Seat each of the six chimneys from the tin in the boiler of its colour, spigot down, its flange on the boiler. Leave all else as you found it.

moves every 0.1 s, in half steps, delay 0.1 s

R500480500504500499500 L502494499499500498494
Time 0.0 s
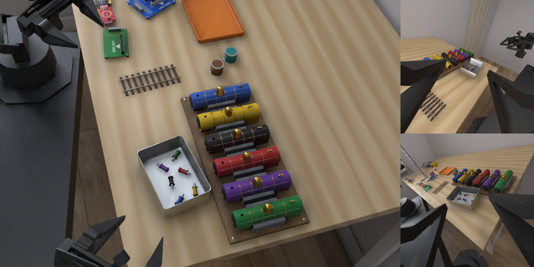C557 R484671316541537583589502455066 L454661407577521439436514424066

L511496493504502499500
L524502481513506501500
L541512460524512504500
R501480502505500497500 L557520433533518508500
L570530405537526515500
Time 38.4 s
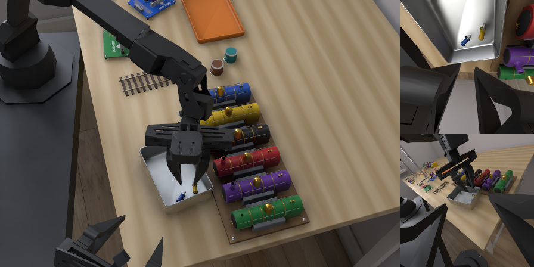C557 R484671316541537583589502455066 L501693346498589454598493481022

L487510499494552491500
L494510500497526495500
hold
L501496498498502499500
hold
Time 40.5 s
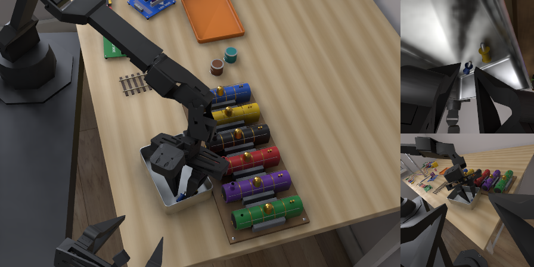C557 R484671316541537583589502455066 L499710346486589456583486446011

hold
hold
L502490501499500498500
L504452507498506492500
L503412518499514488500
L491390546500532485500
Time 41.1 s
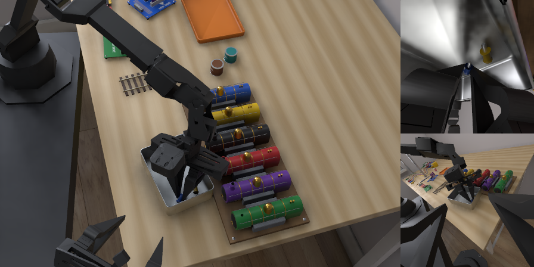C557 R484671316541537583589502455066 L498709347484589457582487444010

L482376573500550485500
L466388606501570487500
L453406630504584491500
L446422642503590495500
L446438642502588499500
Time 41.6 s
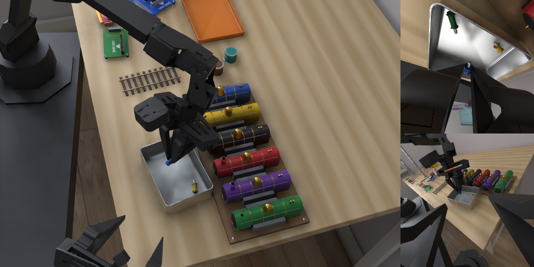C557 R484671316541537583589502455066 L491696367470591471546487412010

L452460626499578502500
L462486607497564505500
L470522582498546507500
L479548561500532508500
L487556537
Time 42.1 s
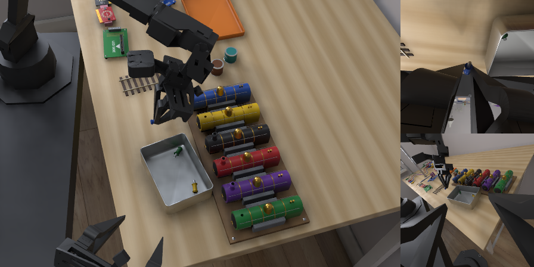C557 R484671316541537583589502455066 L484698386455588487505488401010

L495556520501508502500
L500542506
L501522502499500498500
hold
L502502499
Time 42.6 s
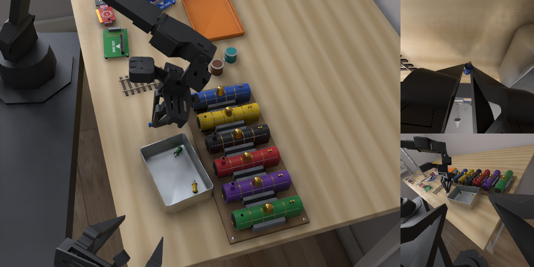C557 R484671316541537583589502455066 L483706389454588489502489401010

hold
hold
L502504499
L502510499
L501518498498500499500
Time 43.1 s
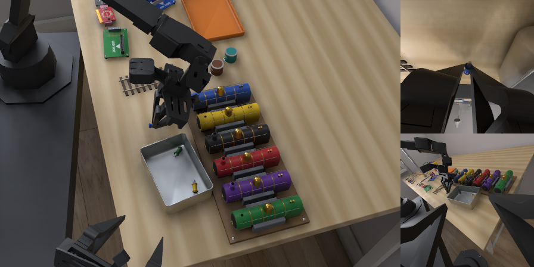C557 R484671316541537583589502455066 L483707389454588489502489401010

L501520498
L501516498
L501510498
hold
L499502498498500499515
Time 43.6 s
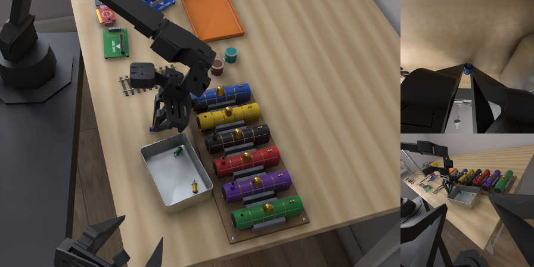C557 R484671316541537583589502455066 L483710388454588489502488401010

hold
hold
hold
L500502506503498497500
L502486506507490488500
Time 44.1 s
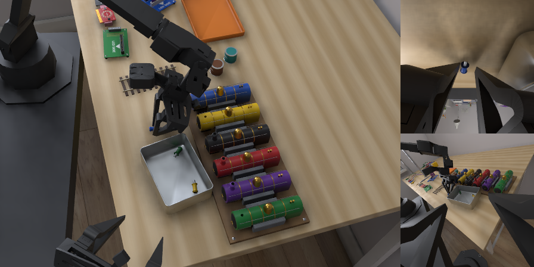C557 R484671316541537583589502455066 L483710387454588487503486401025

L502470506512478476500
L501468504518466464500
L502470501520456451500
L505470495517452438500
L504470493514452426500
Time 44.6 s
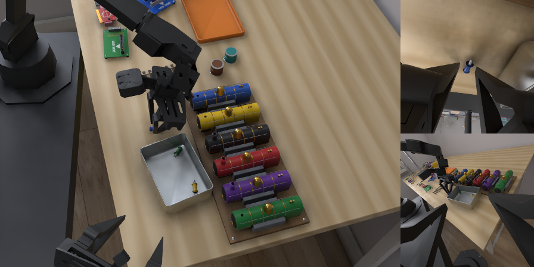C557 R484671316541537583589502455066 L483709388471595491521497402025

L504468491509462417500
L504468491507478409500
L503466489509504409500
L503466487512526410500
L500466484521546416500
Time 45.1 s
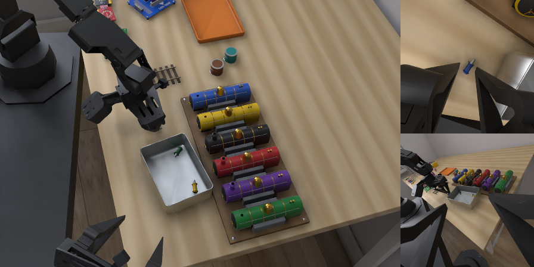C557 R484671316541537583589502455066 L483708388525597500538490408025

L500466484528554424500
L498470486531552438500
L499476490529540453500
L500486494521526470500
L499496498514514484500
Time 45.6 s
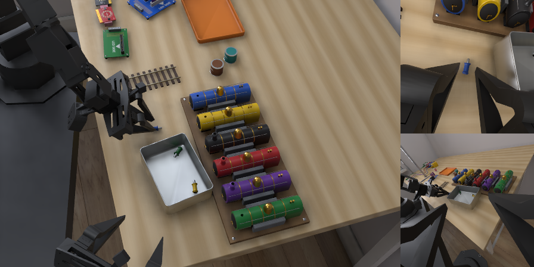C557 R484671316541537583589502455066 L483706386564577504506501400025

L501500502509506494500
hold
hold
hold
hold
L500504500502498499496
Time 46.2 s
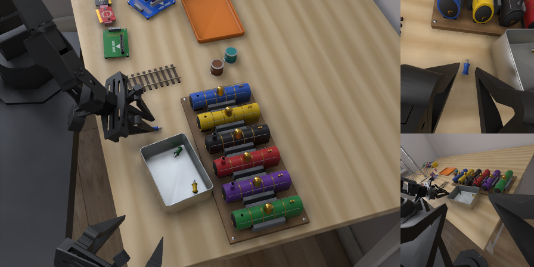C557 R484671316541537583589502455066 L483706387566575505503504400025

L500508500
L500514500501496498500
L500516500501494498500
L499520502501494498500
L499520502502494499500
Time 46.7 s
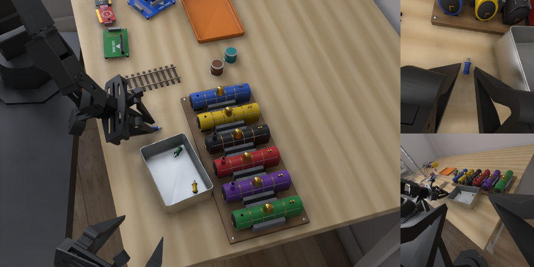C557 R484671316541537583589502455066 L483708387566575507506504400021

L499514502
hold
L499508502502498499500
L499508502502498499479
hold
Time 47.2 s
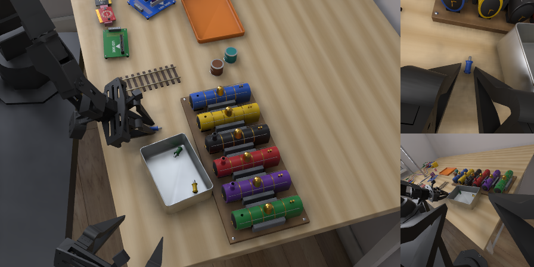C557 R484671316541537583589502455066 L483710387566574509509504400021

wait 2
L499504502
L501476496498500499500
L504448491493500498500
L504436491
L506430490
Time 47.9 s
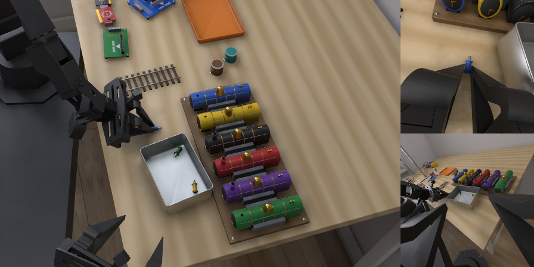C557 R484671316541537583589502455066 L483709387566575509508505400010

L506442492
hold
L508464492
hold
hold
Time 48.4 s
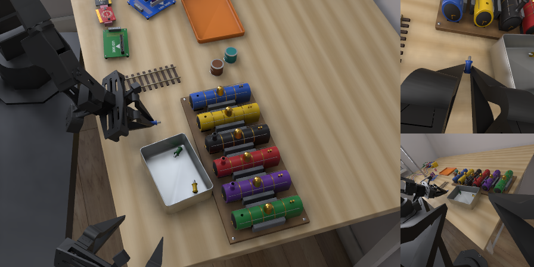C557 R484671316541537583589502455066 L483703386566575508509504400010

L507472494
L507470494
L510456497486492493500
L515442500475482492500
L523440510454462489500
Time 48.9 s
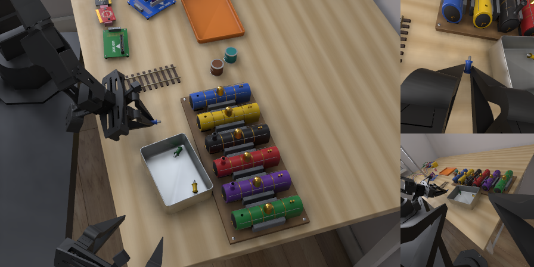C557 R484671316541537583589502455066 L483702386566575508512500401010

L531448517436444486500
L536454519421432483500
L540458518417430484500
L539460523417430484500
L537462523418432486500
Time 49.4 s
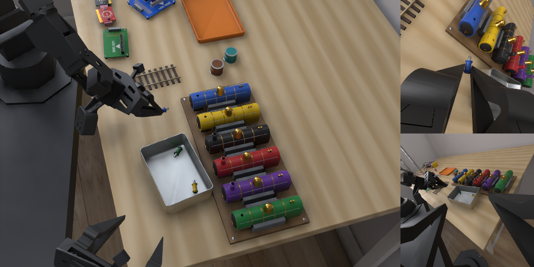C557 R484671316541537583589502455066 L488697390568573504547460421010

L537460523416432489500
L539458521415434489500
L540454520413434490500
L544452517411432490500
L542452518409432491500
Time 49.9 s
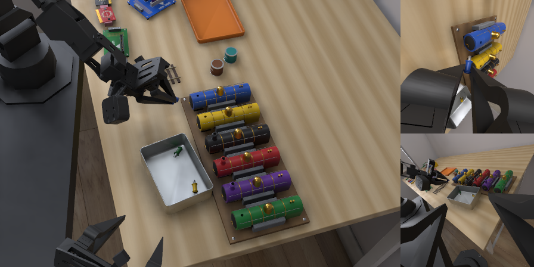C557 R484671316541537583589502455066 L496693394571570497569429490010

L542452518407430493500
L542450520405432494500
L542450520405432494500
L542452520404430496500
L542456520402430499500
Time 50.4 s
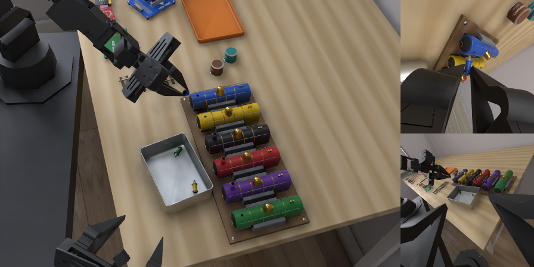C557 R484671316541537583589502455066 L502690398574567492559443557010

L540472518408434503500
L536492518419440505500
L526510514439454506500
L515520509460470504500
L507516504482488503500
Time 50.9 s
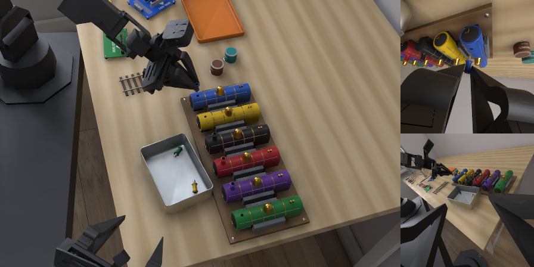C557 R484671316541537583589502455066 L508690402576564487524491597010

L502512501496500501500
L502506499502504499500
hold
L500500500
L500498500
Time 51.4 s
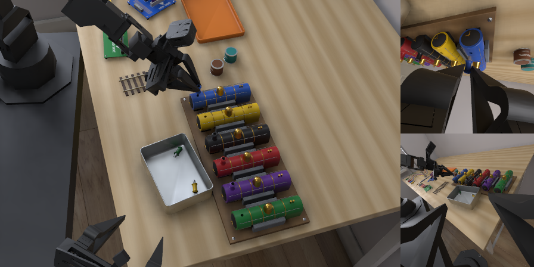C557 R484671316541537583589502455066 L508692402575564487524492597010

hold
hold
L500498500499500498500
hold
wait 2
L499502498
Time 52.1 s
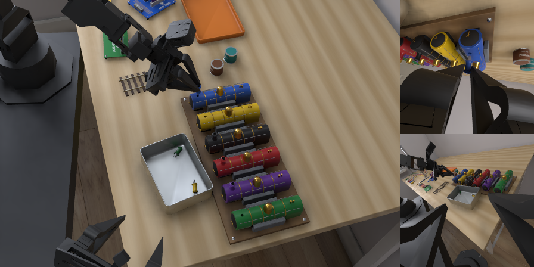C557 R484671316541537583589502455066 L508692403576564487524492597010

L499508498498500501500
L499514498
L499518498
L499518498
L499518498
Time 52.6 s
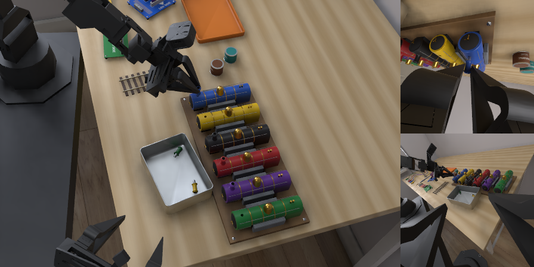C557 R484671316541537583589502455066 L508694403575564487523493597010

L499514498
hold
hold
hold
L498506499501502502500
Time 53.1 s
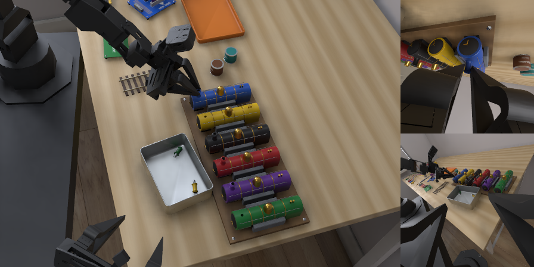C557 R484671316541537583589502455066 L508695402576564487523493597010

hold
hold
L498494499498500499500
L498484499497500497516
L498482499
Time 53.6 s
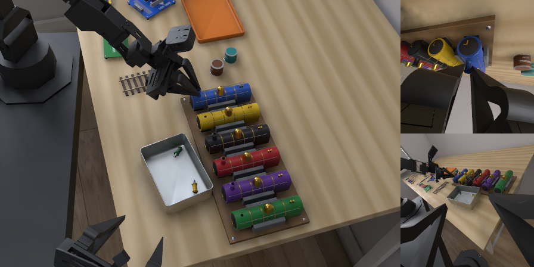C557 R484671316541537583589502455066 L508695402576564486524493597010

hold
hold
L501474498497500495516
L505448497488492495500
L511418493484488494500
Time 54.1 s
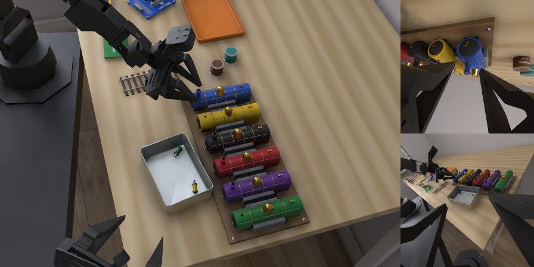C557 R484671316541537583589502455066 L508696402575564486524493597042

L511396479491494496500
L504396460507508502500
L500424436534530512500
L498452414558550518500
L498478391571564525500
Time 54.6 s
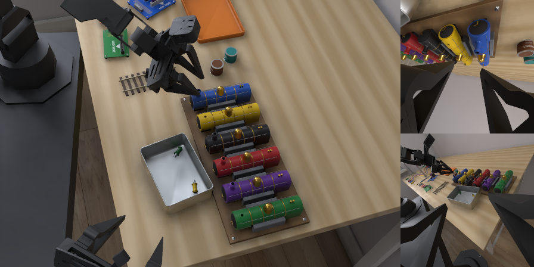C557 R484671316541537583589502455066 L509684397572569489530484594042

L496504373575568532500
L494518359568570538500
L492526351563568543500
L492530351555570545500
L491532356550570547500
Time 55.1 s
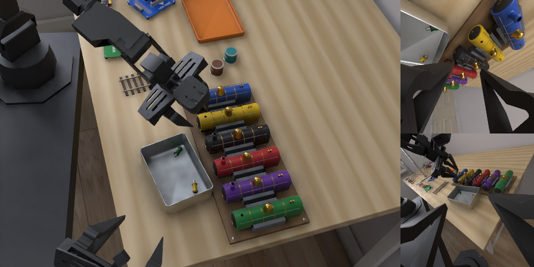C557 R484671316541537583589502455066 L508687373549587499574459553042

L491532372540564543500
L493532394530554536500
L496524429518534522500
L500514459
hold
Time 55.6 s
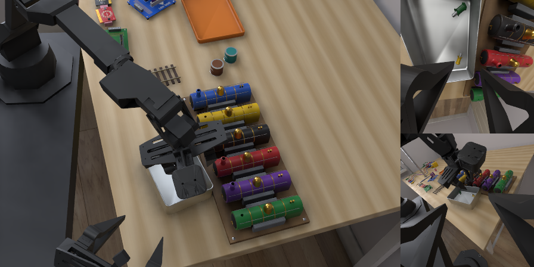C557 R484671316541537583589502455066 L506695353526596508596474511042

hold
L504486493
hold
hold
hold
L503488497498504499476
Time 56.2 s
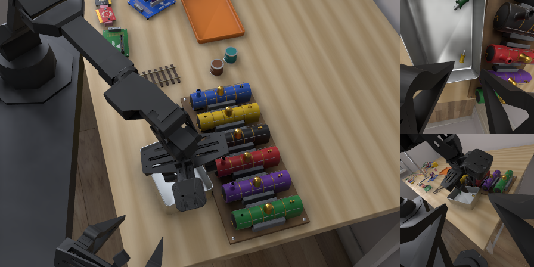C557 R484671316541537583589502455066 L506697352525596509596474510042

L504488499497506497500
L506482498495508495500
L506480498492510494500
L506506498495510495500
L504534499498508499500
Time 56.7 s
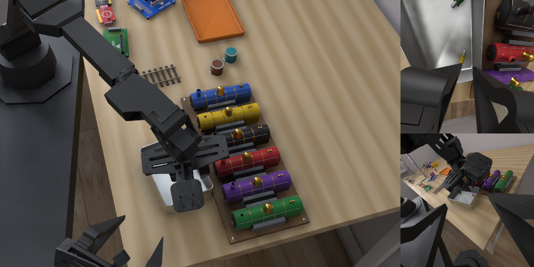C557 R484671316541537583589502455066 L507699352525597508597475506018

L504546499
L504550501499500498500
L504544501
L504530501
L504516501499500496500
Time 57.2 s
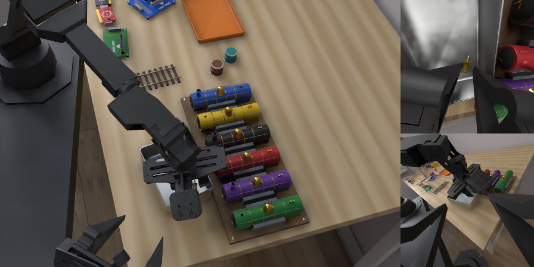C557 R484671316541537583589502455066 L507708352525597507597474504018

hold
L504500499
L502498499498500499482
hold
hold
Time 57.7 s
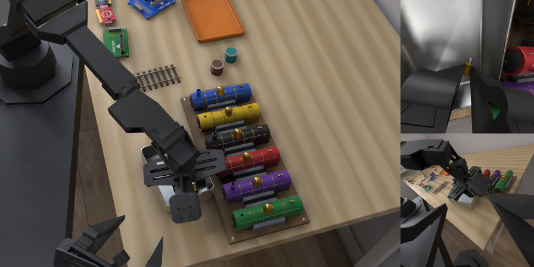C557 R484671316541537583589502455066 L507710351526596507596474503008

hold
L502490501498498499500
L500452500493492496500
L499412502486482495500
L490396511481462497500
L487390520472440497500
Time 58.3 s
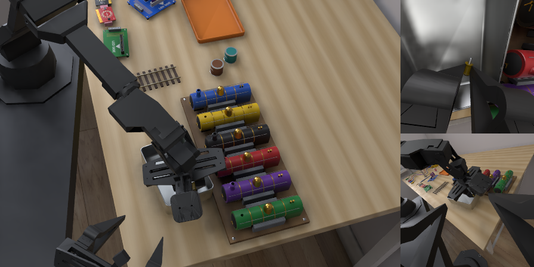C557 R484671316541537583589502455066 L506709352524597508597475508008

L483404531467414498500
L476426542463396501500
L471442547464386505500
L467446548465382507500
L469448547467380509500
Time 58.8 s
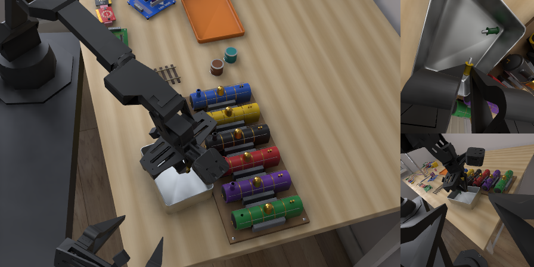C557 R484671316541537583589502455066 L501700359517598503572485568008

L469450547469380508500
L469450547473380509500
L467450548476380510500
L467450548478380512500
L469452547479378514500
